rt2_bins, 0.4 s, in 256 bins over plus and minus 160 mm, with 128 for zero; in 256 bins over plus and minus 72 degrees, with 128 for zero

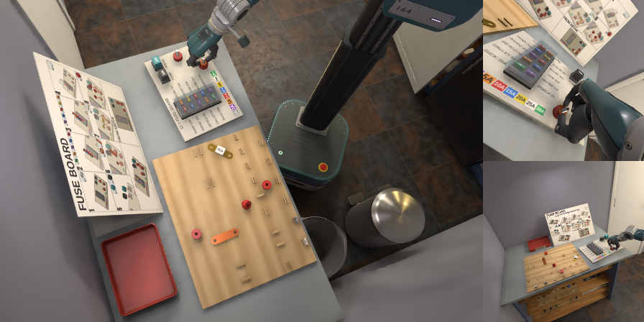R 186 -487 30, 0 -1 -100, 73 -68 1, 8, tips 17 30 107, 18 62 107, 6 45 64, -10 43 57, -22 41 52. Base. Camera 796 -244 1045, -32 -2 -95, -31 95 8

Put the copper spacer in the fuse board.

0 128 128 128 128 128 128 217 128 124 128 128 131 128 128 128 128 128 128 128 128 128 128 128 128 128
